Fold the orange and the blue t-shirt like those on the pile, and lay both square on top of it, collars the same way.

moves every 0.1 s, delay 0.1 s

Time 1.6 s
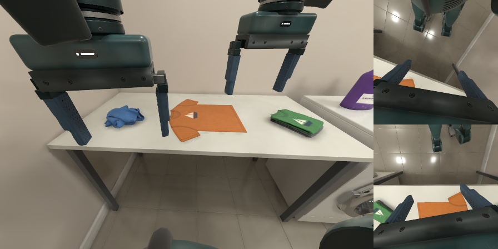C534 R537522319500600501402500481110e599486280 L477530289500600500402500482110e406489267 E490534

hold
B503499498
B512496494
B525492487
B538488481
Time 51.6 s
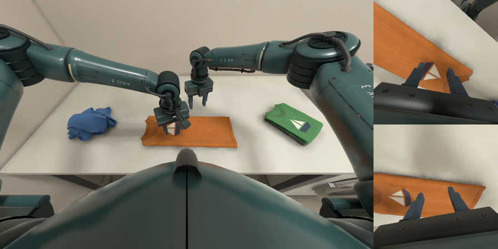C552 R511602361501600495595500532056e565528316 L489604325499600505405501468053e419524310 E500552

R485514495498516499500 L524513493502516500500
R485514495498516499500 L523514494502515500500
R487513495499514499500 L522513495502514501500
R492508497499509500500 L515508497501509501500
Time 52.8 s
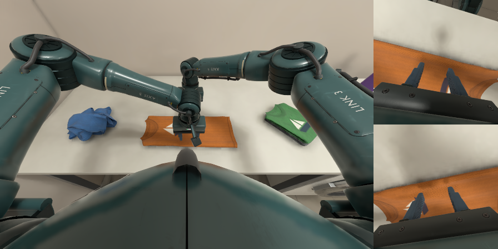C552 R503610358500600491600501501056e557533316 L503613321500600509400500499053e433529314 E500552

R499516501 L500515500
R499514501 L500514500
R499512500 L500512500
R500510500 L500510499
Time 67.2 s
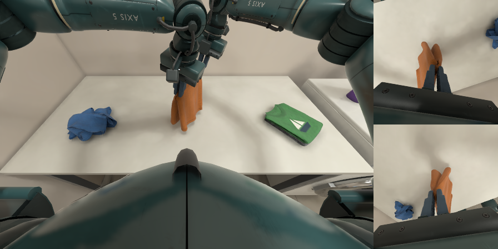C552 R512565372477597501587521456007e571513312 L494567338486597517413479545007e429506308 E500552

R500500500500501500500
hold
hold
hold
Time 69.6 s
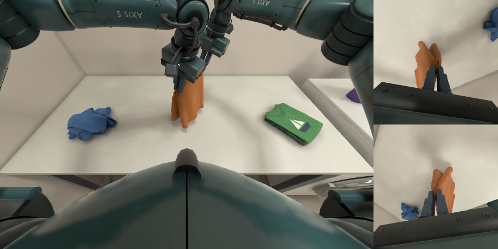C552 R514563375473596505583526450007e572513312 L493566343483596520418475550007e431506308 E500552

R506495512503507503500 L498495516503507503500
R506495511503506503500 L499495516503507504500
R506495511503506503500 L499495516503506504500
R506494511503507503500 L499495515503506503500
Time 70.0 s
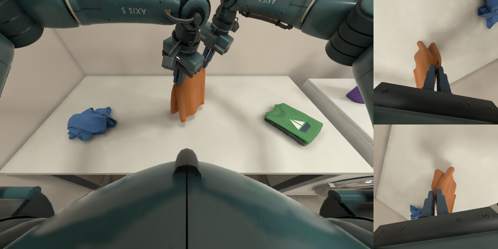C552 R516561380470595511576531443007e574513311 L493563350480595526425469558007e433506308 E500552

R505494510503507503500 L498495515503507503500
R505495510503507503500 L498494516502507503500
R506495511503506503500 L499494517503506503500
R506495511503506503500 L500494516503506503500
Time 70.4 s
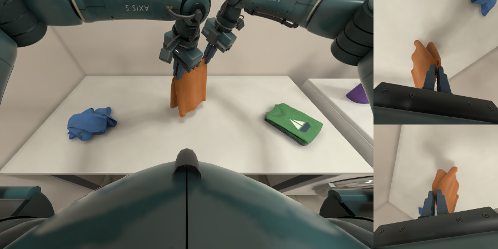C552 R518559384467593518570536438007e576513311 L492562356479593530431464563007e434505308 E500552

R506495510503507503500 L499494516503507503500
R506495510503507503500 L499494516503507503500
R505495510503506502500 L499495515503506503500
R503497506502504501500 L499497510
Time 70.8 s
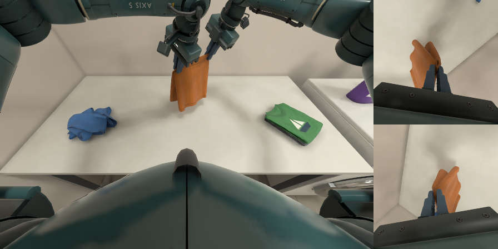C552 R520556389465590525561542433007e578513311 L492559363478590537440458568007e436505309 E500552

L499499504501501501500
hold
L500500499
hold
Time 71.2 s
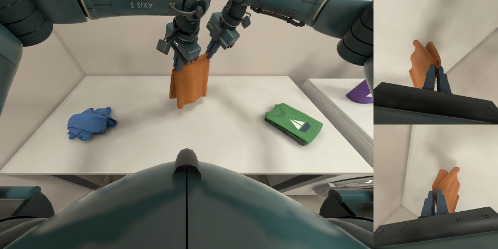C552 R521556390465590527559544432007e578513310 L492559365478590538442456568007e437505309 E500552

hold
B500498500
B500495500
R501500501 B500492500
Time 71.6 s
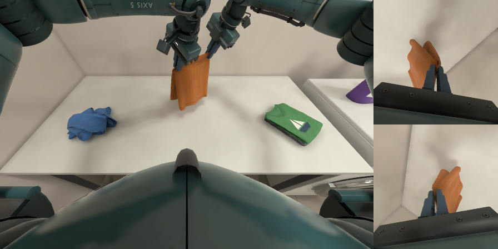C552 R521556390465590527559544432007e578513310 L492558365478590538441456568007e437505309 E500552

B500489500
B500485500
B500482500
B500479500
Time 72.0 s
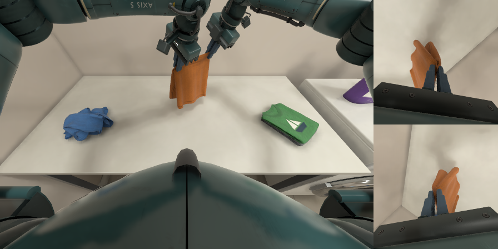C552 R521556390465590527559543432007e578513310 L492558365478590539441456568007e436505309 E500552

B500477500
B500474500
R501499500 B500471500
B500469500
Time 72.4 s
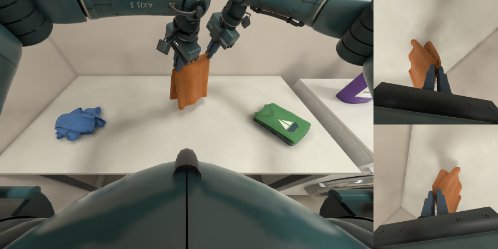C552 R521556390465590527559544432007e578513310 L492558365478590538441456568007e437505309 E500552

B500467500
B500466500
B500464500
B500463500
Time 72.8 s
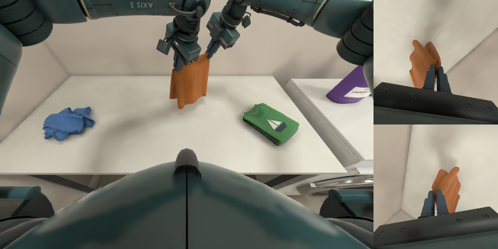C552 R521556390465590527559544432007e578513310 L492558365478590538441456568007e437505309 E500552

B500461500
B500461500
B500461500
B500460500
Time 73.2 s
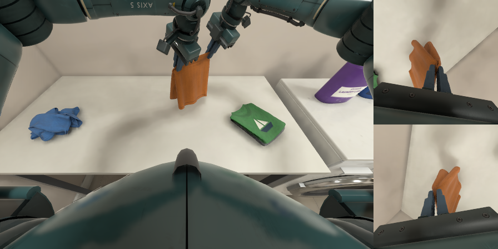C552 R521556390465590527559544432007e576513310 L492558365478590538441456568007e435505309 E500552

B500459500
B500460500
B500460500
B500461500
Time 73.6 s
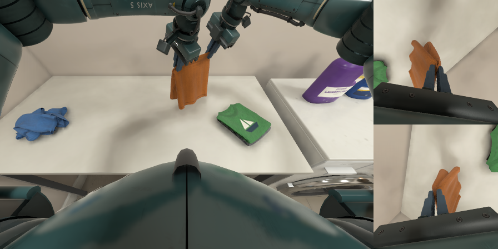C552 R521556390465590527559544432007e576513310 L492558365478590538441456568007e435505309 E500552

B500463500
B500464500
B500466500
B500467500
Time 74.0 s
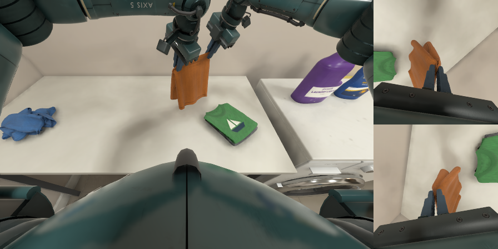C552 R521556390465590527559544432007e576513310 L492558365478590538441456568007e435505309 E500552

B500469500
B500471500
B500473500
B500476500
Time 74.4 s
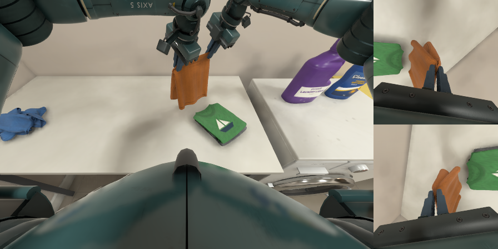C552 R521556390465590527559544432007e578513310 L492558365478590538441456568007e437505309 E500552

B500480500
B500483500
B500485500
B500488500
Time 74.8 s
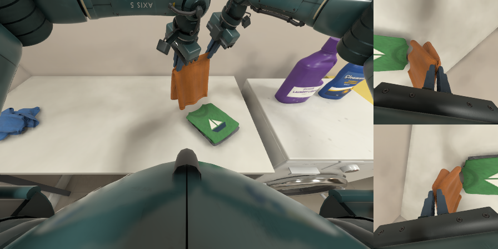C552 R521556390465590527559544432007e578513310 L492558365478590538441456568007e437505309 E500552

B500491500
B500495500
hold
hold
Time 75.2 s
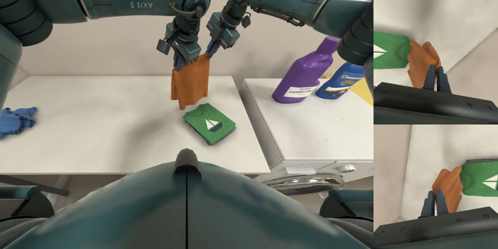C552 R521556390465590527559544432007e578513310 L492558365478590538441456568007e437505309 E500552

hold
R500500500 L500500500
hold
hold
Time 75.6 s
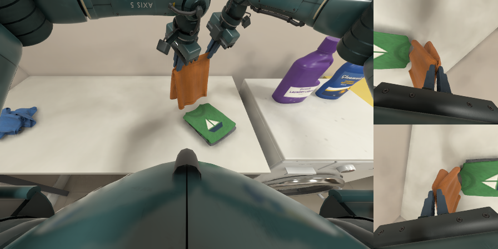C552 R521556390465590527559544432007e578513310 L492558365478590538441456568007e437505309 E500552

hold
hold
hold
hold
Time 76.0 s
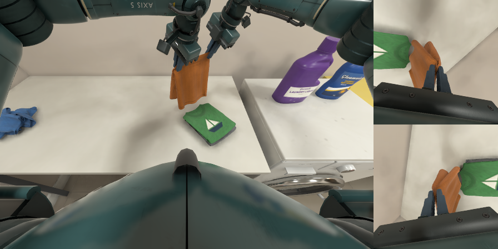C552 R521556390465590527559544432007e578513310 L492559365478590538441456568007e437505309 E500552

hold
hold
hold
hold
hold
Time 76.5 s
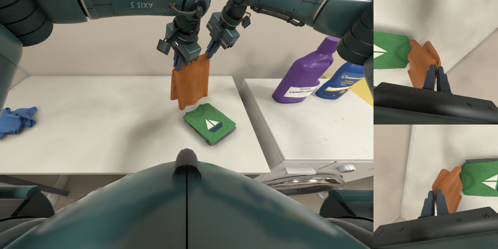C552 R521556390465590527559544432007e578513310 L492559365478590538441456568007e437505309 E500552

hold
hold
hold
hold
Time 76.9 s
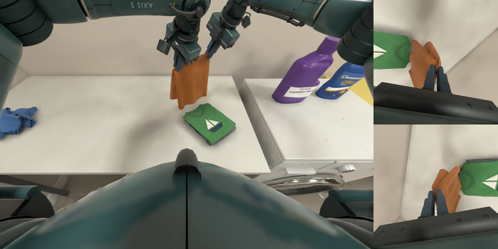C552 R521556390465590527559544432007e578513310 L492559365478590538441456568007e437505309 E500552

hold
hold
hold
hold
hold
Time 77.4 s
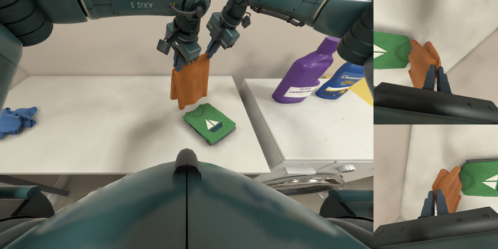C552 R521556390465590527559544432007e578513310 L492559365478590538441456568007e437505309 E500552

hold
R501505499 L500504498
R501509497499501499500 L500509496499501499500
R501512496 L500512496
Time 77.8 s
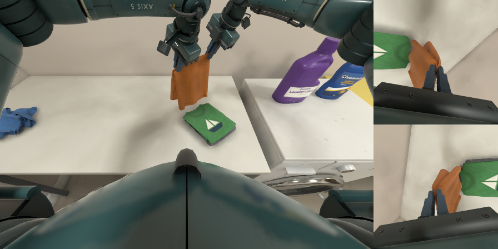C552 R521557389465590527559543432007e579513310 L492560364478590538442456568007e437505309 E500552

R500511496 L500511496499500499500
R502512495499501499500 L500511495
R502512494 L501511495499500499500
R502512494 L501512494
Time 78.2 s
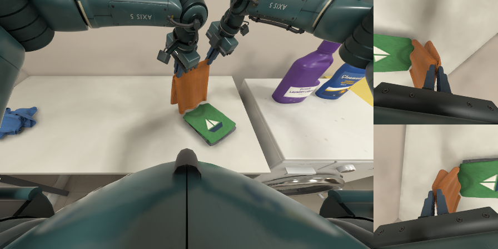C552 R521561388467591526559542431007e580514310 L492564363480590537441458569007e435507309 E500552

R502512494499500500500 L501512494
R502512493 L502512493499501500500
R503512493499500499500 L503513492
R505512492 L504513492499500500500
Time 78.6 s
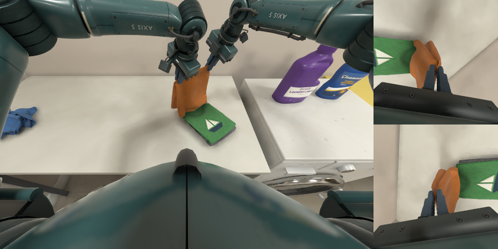C552 R522567385467591525559541430007e583516310 L493569360481591537441459570007e434509310 E500552

R506513491 L506513491
R508513490499500499500 L507513490499500499500
R509513489 L508513489
R509513489 L509513489
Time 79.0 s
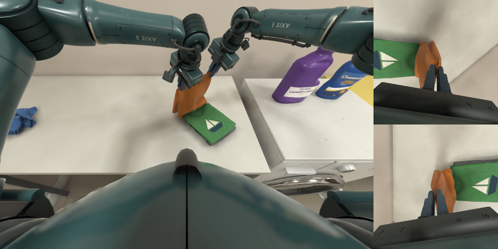C552 R525573381468592524559539430007e587517308 L495575356482592536441461570007e435511311 E500552

R510513488 L510513488
R511513488499500500500 L511513488499500500500
R511513487 L510514488
R511513488 L511514488
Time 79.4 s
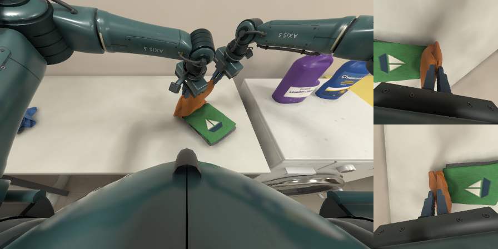C552 R529578376469592524559539429007e593518306 L499580352482592535441461571007e438514312 E500552

R511513488 L511513488
R512513488499500499500 L511512488
R511512488 L510513488499500499500
R510512488 L509513489
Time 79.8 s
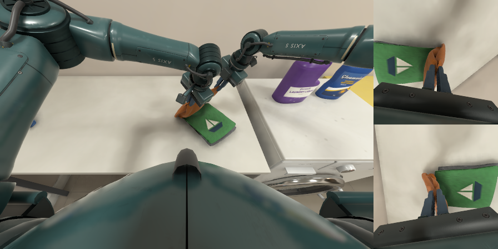C552 R534584371469592523560538429007e599519303 L505586346482592535441462571007e442516313 E500552

R509512489 L509512489
R509512490 L509511489
R509512490 L508512490500500501500
R509512490 L508512490
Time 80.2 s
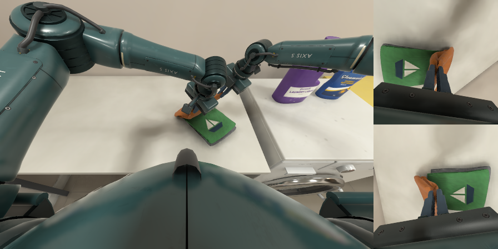C552 R538589366469592523560537429007e604521300 L509592342483592534440463571007e445519313 E500552

R509512490501500501500 L508512490501500501500
R508512489 L508512490
R508512490501500501500 L508513490501500501500
R508511490501501501500 L508512490501500501500
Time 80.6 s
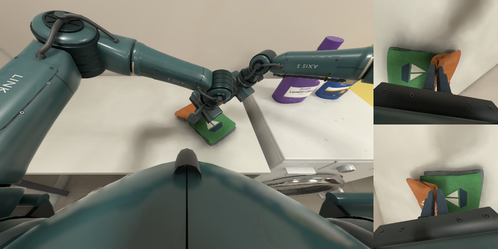C552 R541594362468592524560539430007e608523297 L512597337482592535440461570007e450521313 E500552

R508511490502501501500e510502491 L508511490502500501500
R508511490502500501500e509500491 L507511491502500502500
R508510491502500502500 L507511491
R508510491 L507510491501500502500
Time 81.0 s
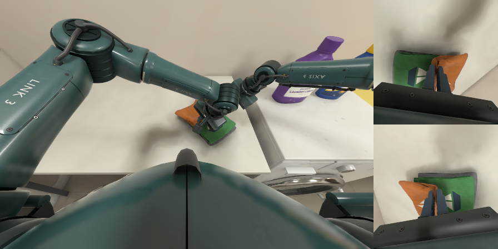C552 R545599358467591526558542430007e612524293 L515601333480590538441458569007e455523313 E500552

R507509491501500501500 L507509491502501502500
R507509491502500501500 L507509491
R507508492502500502500 L507508492502500501500
R507507491502500502500 L507507492502500501500
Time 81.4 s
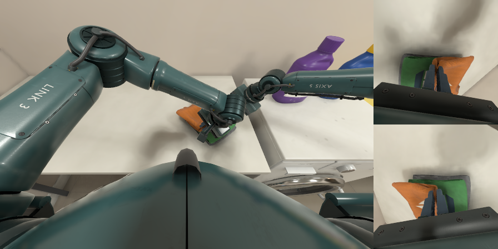C552 R548603354465589529557545431007e616525290 L519605330478589540443456569007e460526313 E500552

R507506492 L507507492502500502500
R506506492502500501500 L506506492502500502500
R506506493502500502500 L505506493502500502500
R506506492502500502500 L505505493502500502500
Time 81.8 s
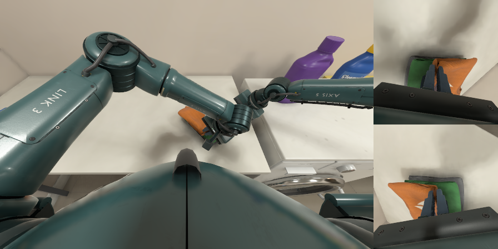C552 R551605351463587531556548433007e620527286 L522608326476587542444452567007e466528311 E500552

R506505493502500502500 L506505493502500502500
R506504493503500502500 L506505493502500502500
R505503494503500502500 L505504494502500502500e510508497
R503502496 L503502496e504508499
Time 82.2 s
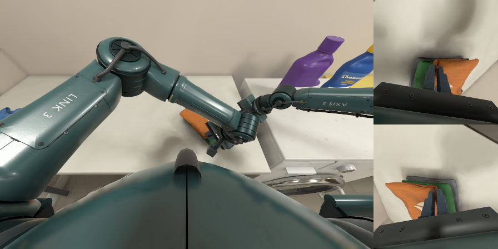C552 R553608348460585534555552435007e623529281 L524610323473585545445448565007e471529310 E500552

L501501498501500501500e503503499
hold
L500500500500500500500
L500500500
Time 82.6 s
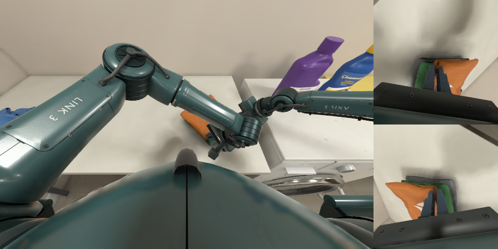C552 R554608347460585535555553435007e624530280 L524611323473584546445447565007e472531309 E500552

hold
R501500500 L501500499
R503501499501500501500 L502501499501500501500e503505499
R505501498502500502500 L504501498502500502500e503510499
R505502497502500502500 L504501498e505510499
R503501498 L503501498501500501500e502509499
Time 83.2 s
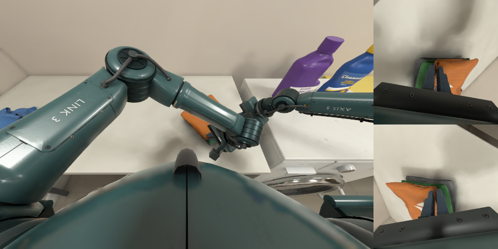C552 R555608347458584536554554436007e625531278 L525611322471583547446445564007e473533309 E500552

Le503504499
R501500500
hold
hold
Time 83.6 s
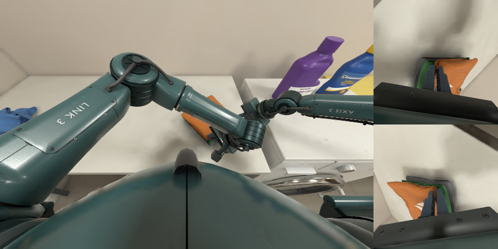C552 R556609346458583537554556437007e626531277 L526611322471583548446444563007e474535309 E500552

hold
hold
R501500500
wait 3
R501499500500500500507 L501499500500500500507
R501498500500500500519 L501498500500500500519
R501497500 L501497499
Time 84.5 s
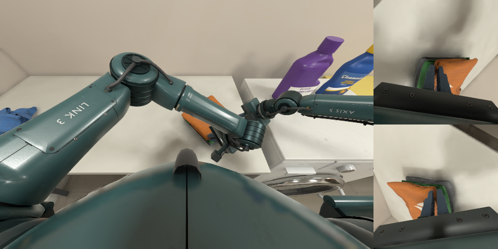C552 R556609346458583537554556436012e626531277 L526611322471583548446444563008e474535309 E500552

R500496499500500500515 L500497499500500500518
R500496499 L501496499
R500496499500500500511 L501496499500500500511
R501495499 L502495498
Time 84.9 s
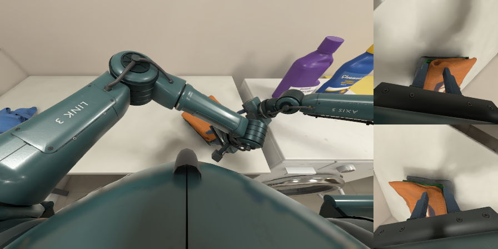C552 R556607346458583537554556436036e627531276 L526610321471583548446444563036e474534309 E500552

R502495498499500500507 L502495498499500499507
R502494497498500499500 L502494497498500499500
R502493497498500498500 L502494497498500498500
R503492496498500498500 L503492496498500498500
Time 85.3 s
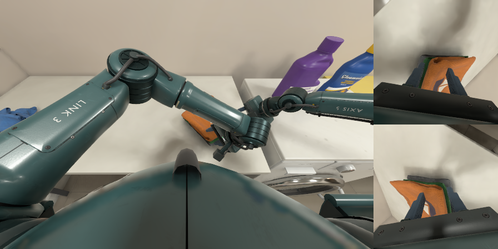C552 R557605345458583536554555436052e627530275 L527608321472583547446445564051e474533309 E500552

R505491496497500498503 L504491495497500498503
R506490495497500497500 L504489493497500498500
R506488496496500497500 L503488493497500497500
R505486497496500497500 L502487494496500496500
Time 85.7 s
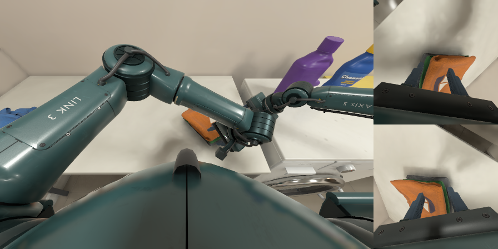C552 R559601343461586533556550434055e628529273 L529604318474586544444450566054e473531309 E500552

R505485499495500496500 L500485495495500496500
R504482503494500495500 L496482496494500495500
R503478507492500494500 L492478497493500494500
R502474511490500492500e485480521 L487474497490500492500
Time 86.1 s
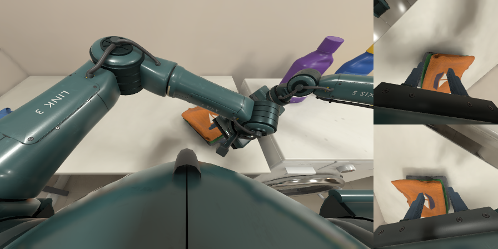C552 R561595343467591526558542430055e627526274 L529597316480591538441458569054e468528311 E500552

R501474513490500491500 L484474497489500492500
R501482509493500494500 L488482499493500494500
R500494503
hold
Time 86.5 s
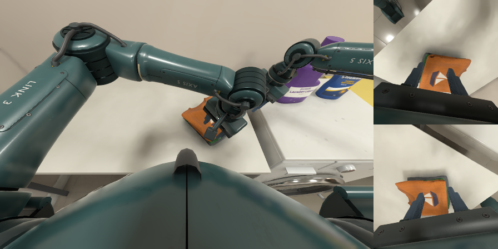C552 R562585347477596514562526426055e622518281 L523587315490596526438474574054e455525313 E500552

hold
hold
hold
hold
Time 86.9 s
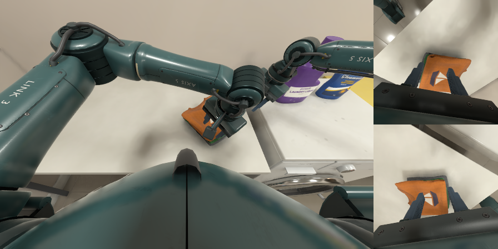C552 R562585347477596514562526426055e621518282 L523587315490596526438474574054e454525313 E500552

hold
hold
R500494498501494498500 L487494502499494499500
R501488497501487495503 L475488505499487497503e472500503
R501485496502485494500 L469485507500484496500e467497502
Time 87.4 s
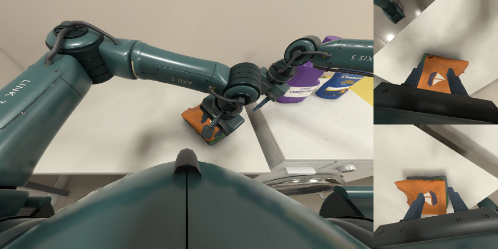C552 R562583347478597514567525430056e621518282 L520585316490596524433475570054e452525314 E500552

R501485495502485495500 L468486506499484496500e468496500
R502486494502485495500 L470486506499484497500
R502487493501484494500 L469487506499484497500
R501488493501484494500 L469487506499484497500
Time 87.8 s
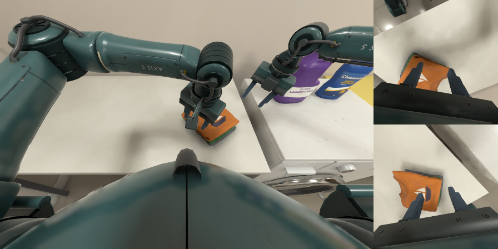C552 R563577344483598512583521448058e621516281 L507580318490597521417480552057e438524314 E500552

R501488492502485495500 L469488505499484497500
R501488492502485495500 L469489505499484497500
R501489491502485494503 L469489505499484496503
R500491491501485494500 L469491505499485496500
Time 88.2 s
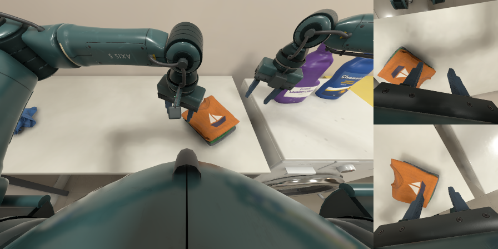C552 R563573341488599512593515466058e621514280 L495575320490598518407484534057e425522311 E500552

R500491491501485495500 L469492505499485497500
R500492490500483496500 L469492504499484497500
R500492489499481497500e501495496 L469492504498482497500
R500492488498481498500 L470492504497482497500
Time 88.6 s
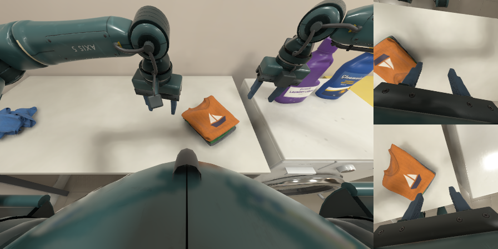C552 R563568337493599511599507492061e621512279 L480571322492599514401491509060e411522306 E500552

R500492487498481498500 L469492505497482497500
R500494486498481498500 L469493504498483497500
R500494485498480498500 L469494504498483497500
R500493484498480497500 L469494504498483497500
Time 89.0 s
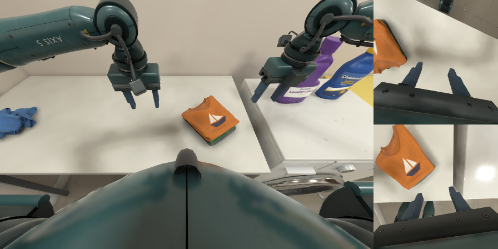C552 R563566331494600506598504521061e622512277 L466568324494599508402495483060e399523299 E500552

R500494484498481497500 L470494504497483497500
R499495483498481498500 L469495503497482497500
R500495482498480498500 L469495503497482497500
R500496482498481497500 L469496503498483497500
